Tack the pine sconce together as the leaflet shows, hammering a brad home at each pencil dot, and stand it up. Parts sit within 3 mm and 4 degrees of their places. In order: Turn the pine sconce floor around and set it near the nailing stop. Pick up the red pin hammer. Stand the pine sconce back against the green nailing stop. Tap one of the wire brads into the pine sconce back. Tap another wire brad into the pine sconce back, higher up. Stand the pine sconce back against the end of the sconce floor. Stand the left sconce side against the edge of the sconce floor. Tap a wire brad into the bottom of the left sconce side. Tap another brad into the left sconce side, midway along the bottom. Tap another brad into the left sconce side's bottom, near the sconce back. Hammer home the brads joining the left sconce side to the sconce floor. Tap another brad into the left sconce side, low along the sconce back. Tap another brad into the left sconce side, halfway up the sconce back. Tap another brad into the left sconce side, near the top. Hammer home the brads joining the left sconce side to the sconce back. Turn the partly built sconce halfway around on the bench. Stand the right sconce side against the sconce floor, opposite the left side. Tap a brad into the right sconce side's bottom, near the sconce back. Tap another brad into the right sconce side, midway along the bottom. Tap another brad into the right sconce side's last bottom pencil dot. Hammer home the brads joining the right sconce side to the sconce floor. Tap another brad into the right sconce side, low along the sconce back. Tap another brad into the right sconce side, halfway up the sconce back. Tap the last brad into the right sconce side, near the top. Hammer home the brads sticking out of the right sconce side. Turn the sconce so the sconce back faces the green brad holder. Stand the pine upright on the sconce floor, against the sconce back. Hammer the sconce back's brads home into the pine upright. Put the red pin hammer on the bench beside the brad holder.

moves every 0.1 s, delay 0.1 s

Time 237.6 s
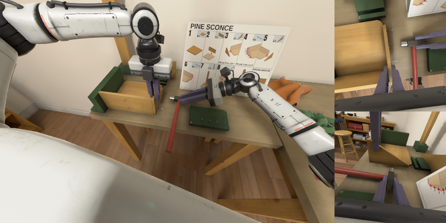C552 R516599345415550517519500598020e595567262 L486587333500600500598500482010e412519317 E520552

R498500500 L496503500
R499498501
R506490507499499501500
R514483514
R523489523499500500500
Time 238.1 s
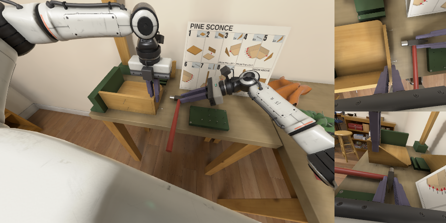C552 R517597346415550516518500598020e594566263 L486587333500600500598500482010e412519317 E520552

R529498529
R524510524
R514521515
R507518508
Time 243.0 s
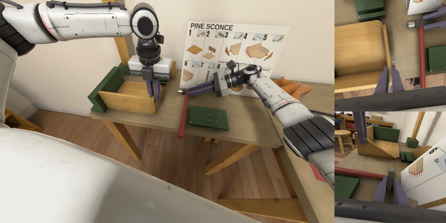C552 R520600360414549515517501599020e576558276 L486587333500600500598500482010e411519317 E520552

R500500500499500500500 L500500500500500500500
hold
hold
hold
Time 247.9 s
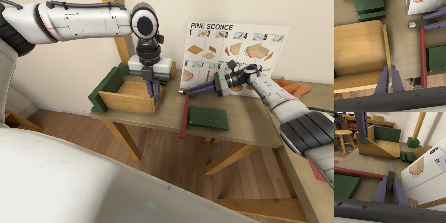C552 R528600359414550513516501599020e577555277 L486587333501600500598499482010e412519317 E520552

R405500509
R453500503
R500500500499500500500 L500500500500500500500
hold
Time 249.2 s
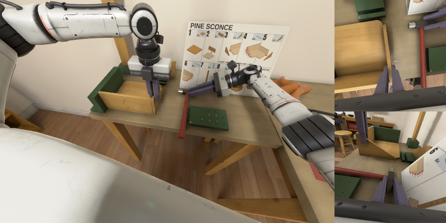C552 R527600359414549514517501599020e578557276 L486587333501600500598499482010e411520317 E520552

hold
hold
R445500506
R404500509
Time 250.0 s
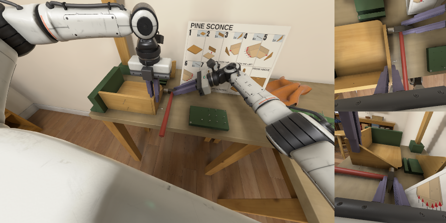C552 R508600361415550513516501599020e571557277 L486587333501600500598499482010e412519317 E520552

hold
hold
R504500499
R536500496500500501500 L498502500
R566500494 L497503500500501500500
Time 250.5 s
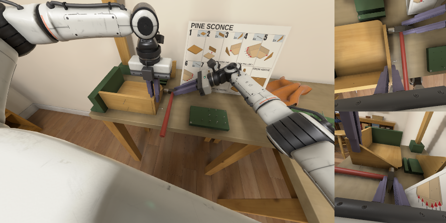C552 R510600361415550513516501599020e571557277 L486587333501600500598499482010e412519317 E520552

R552500495 L496503500500501501500
R517500499
hold
hold
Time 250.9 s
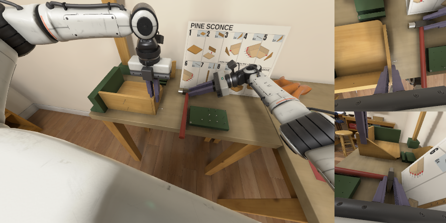C552 R527600359414550513516501599020e577556276 L486587333501600500598499482010e412520317 E520552

R445500506
R404500509500501500500
R452500503
R500500500499500500500 L500500500500500500500
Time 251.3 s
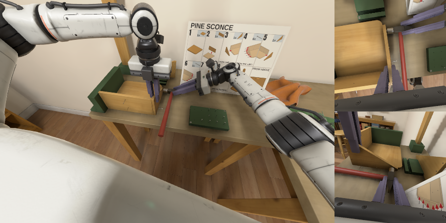C552 R508600361415551514517501599021e570557278 L486588333501600500598499482010e412520317 E520552

hold
hold
hold
hold
R505500499
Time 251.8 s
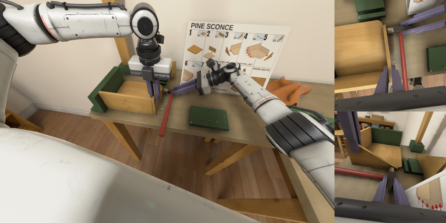C552 R508600361415551514516501599020e570557278 L486587333501600500598499482010e412519317 E520552

R536500496500500501500 L498502501
R566500494 L497503501500501500500
R552500495501500501500
hold
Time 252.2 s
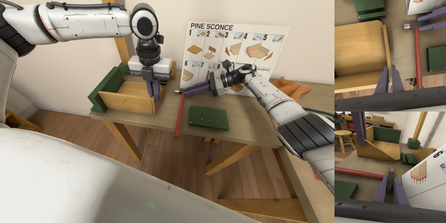C552 R525600360414550514517501599020e576557276 L486588333501600500598499482010e411520317 E520552

R500500501500500499500
R500500501
hold
hold
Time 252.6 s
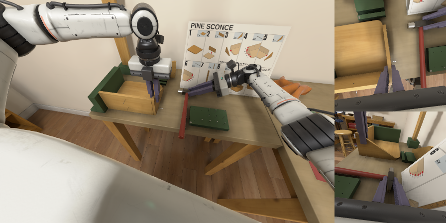C552 R527600359415550514517501599020e578556276 L486588333501600500598499482010e412520317 E520552

R447500506500498500500
R408500509500497500500
R453500504
R528500498 L497503500
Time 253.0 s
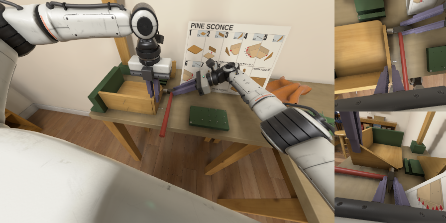C552 R507600361415551512514501599021e567555279 L486588333501600501598499482010e412520317 E520552

R552502496 L497503500499501501500
R554500495
R531500497
hold
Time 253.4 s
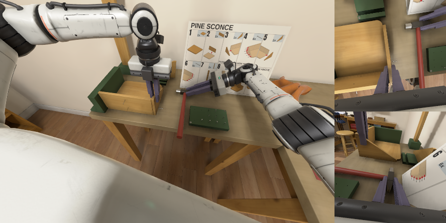C552 R526600360414550512514501599020e572553279 L486588333501600501598499482010e412520317 E520552

hold
hold
R473500503500500500500
R446500505500501500500
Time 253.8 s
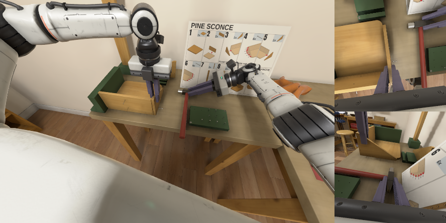C552 R526600360414550512515501599020e571552279 L486588333501600501598499482010e412520317 E520552

R435500505500502500500
R449500504500502501500
R497500500
R530500497
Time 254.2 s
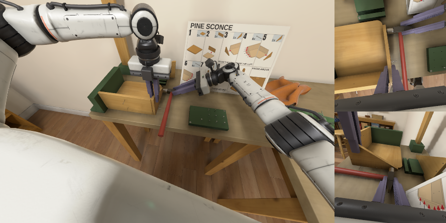C552 R506600361415551514517501599020e569557278 L485588333500600501598500482010e411520317 E520552

R553501496
R553500495
R529500497
R508500499500500499500
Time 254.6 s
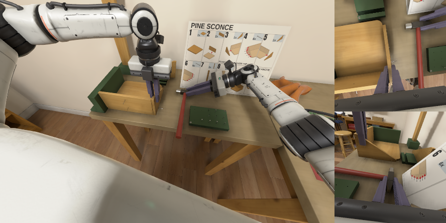C552 R526600359414549514517501599020e578557276 L486588333501600501598499482010e412520317 E520552

hold
R500500501
hold
hold
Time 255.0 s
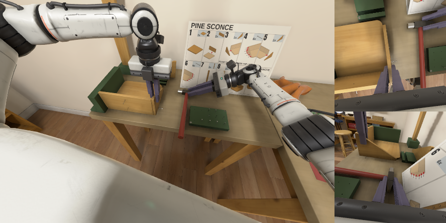C552 R527600359414550514517501599020e578557276 L486588333501600501598499482010e412520317 E520552

R449500506500499500500
R407500509500497500500
R449500504
R525500498
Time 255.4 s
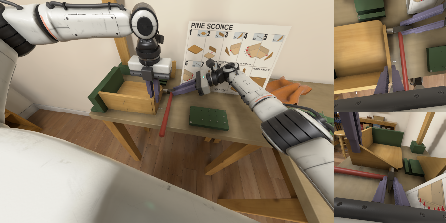C552 R507600361415551512514501599021e567556279 L486588333501600501598500482010e412520317 E520552

R550501496
R556501494
R533500496
R511500499
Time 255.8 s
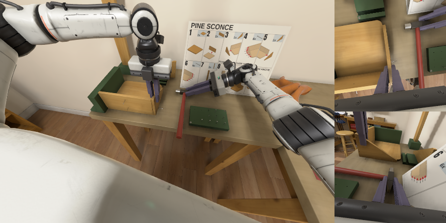C552 R526600360414549512515501599020e572554278 L486588333501600501598499482010e412520317 E520552

hold
hold
R478501502500501500500
R457501504
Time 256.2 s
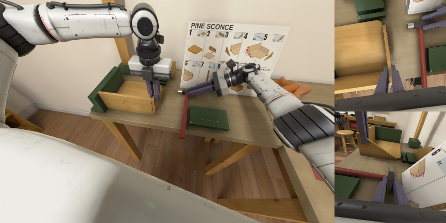C552 R526600360414550512515501599020e572552279 L486588333501600501598499482010e412520317 E520552

R456501504500502500500
R465502503
R476502502500501501500
R482501502500500502500
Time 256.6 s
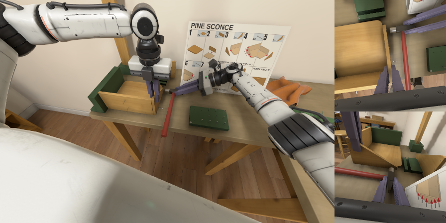C552 R508600361414550514517501599020e572558277 L486588333501600501598499482010e412520317 E520552

R486501501500500502500
R482501501501500503500
R477501501501500504500
R473500501501500505500
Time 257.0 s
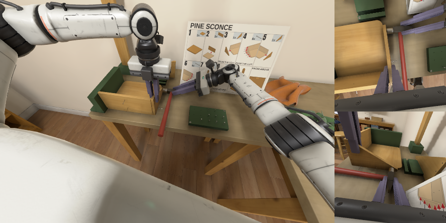C552 R506600362414549515517501599020e570558278 L485588333500600501598500482010e411520317 E520552

R471500502
L497503500
R471500502501499503500
hold
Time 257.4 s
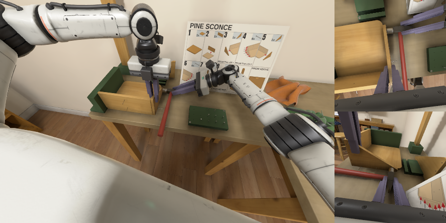C552 R506600362413548515517501599020e569558278 L485588333500600501598500482010e411520317 E520552

R471500501
hold
R472500501 L497503500
hold
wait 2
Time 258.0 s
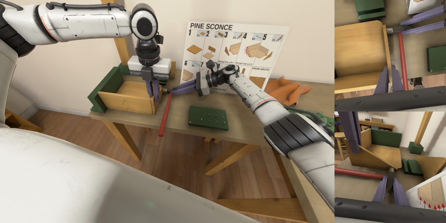C552 R506600362413548515517501599020e569558278 L485588333500600501598500482010e411520317 E520552

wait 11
R473500501
R481501501500500501500
R490501500500500499500
R501500500500500499500
R513499499500499499500
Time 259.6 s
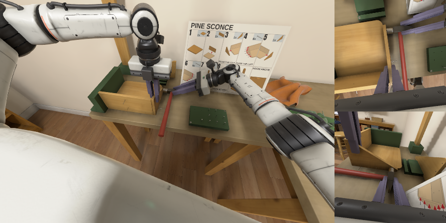C552 R507600361414549515517501599020e571558277 L486588333500600501598500482010e412520317 E520552

R528496497 L497503500
R534493497500500499500
R520494498
R505497499
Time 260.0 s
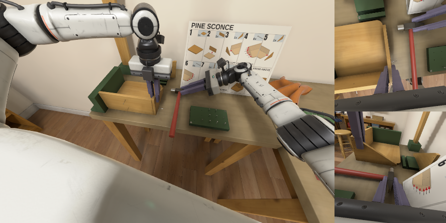C552 R518599360415550515517500599020e576557276 L486588333500600501598500482010e412520317 E520552

hold
R499500500
L497503500
R498500500
L497502500499500500522
L499501500
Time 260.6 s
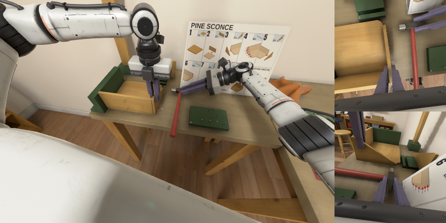C552 R518598360415550514517500599020e577557276 L486588333501600501598500482010e412520317 E520552

L499500500
hold
hold
L500500500
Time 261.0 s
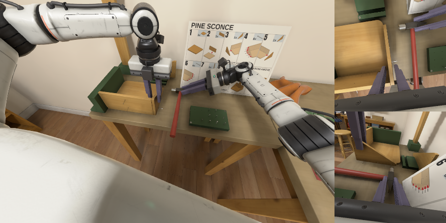C552 R518598360415550514517500599020e577557276 L486587333500600500598500482032e412520317 E520552

hold
hold
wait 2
R513487498 L500481500
R526475494 L502464499500502500500
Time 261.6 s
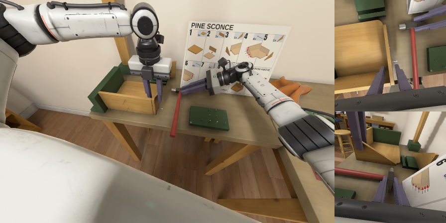C552 R518598360415550514517500599020e577557276 L486587333500600500598499482032e412520317 E520552

R529468484499500501500 L510468496502510498500
R525468474 L517482494503518496497
R524471466 L524492491504525495500e507497502
R526473462 L530498488505531493500e509499503
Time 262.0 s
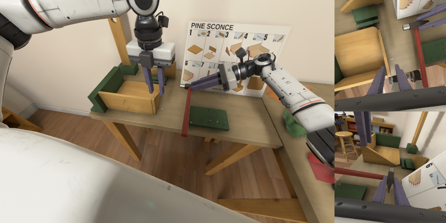C552 R529586354415550515517500598020e592556269 L490575331504600502595497468032e414516317 E520552

R540480469 L533501487505533492500e508504504
R556486480 L533501487505534492496e510507505
R564488487499500501500 L533501488506534492500e511508505
R562489488 L533501487505533492500e511508505
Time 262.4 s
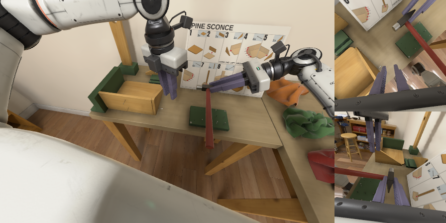C552 R547577341415550514517500599020e608555257 L504575326516599504567492426025e418517318 E520552

R540493492 L533500486505533492500e511508505
R514498498 L532501486505534491496e513510505
R501500501 L532503486505533492500e513510505
L531505486505531492500
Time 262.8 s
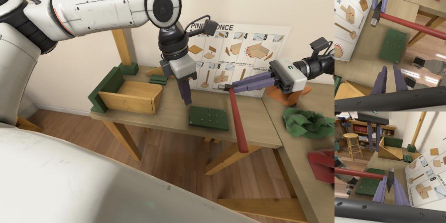C552 R565574338415550515517500599020e612552254 L519575320530596500520494402021e424520321 E520552

L527513488504523494500
L522521492503514496500
L519530495501507498500
L516535496
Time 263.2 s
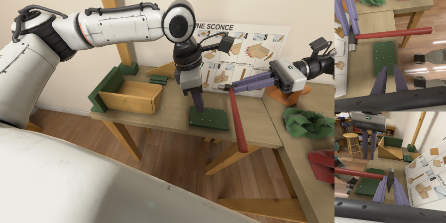C552 R565574338415550515517500598020e612552254 L531581315537593494484500401021e431526323 E520552

L509525498
hold
L500500500
hold
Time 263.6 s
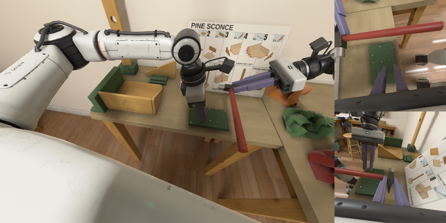C552 R565574338415550515517500598020e612552254 L535591314537593493482500402021e435531324 E520552

L500501500
L500506500
L500513499
L500513500e501504500
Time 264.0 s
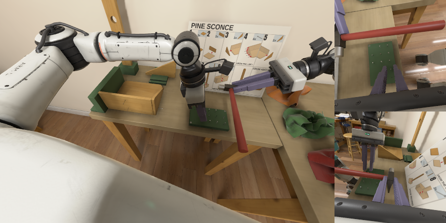C552 R565574338415550515517500598020e612552254 L535593314537593493482500402021e435532324 E520552

L500509500e500501500
L500505500
hold
L500500500
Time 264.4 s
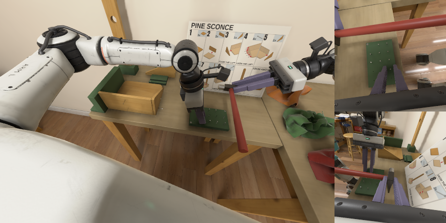C552 R565574338415550515517500598020e612552254 L535597314537593493482500402021e435533324 E520552

L500499500500501500479
hold
hold
hold
hold
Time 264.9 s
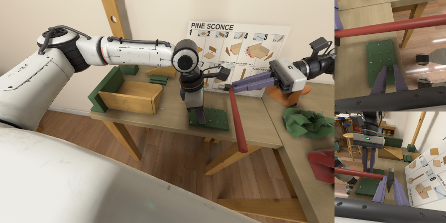C552 R565574338415550515517500598020e612552254 L535596314537593492481500402021e435533324 E520552

hold
hold
hold
L500490500
L497481501501500501500
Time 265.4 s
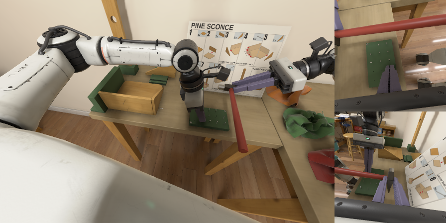C552 R565574338415550515517500598020e612552254 L535596314537593492481500402002e435533324 E520552

L486483507502500507500
L475491513502500512500
L469495516503500515500
L467496517503500517500e505481498
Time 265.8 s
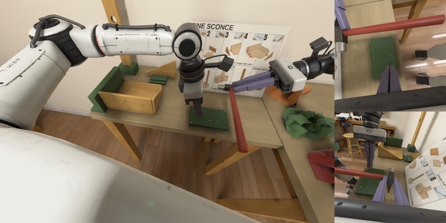C552 R565574338415550515517500598020e612552254 L529590317528596495481500402002e435528323 E520552

L467497517503500517500
L469500516503500515500
L472508512502500510500
L476515508502500505500
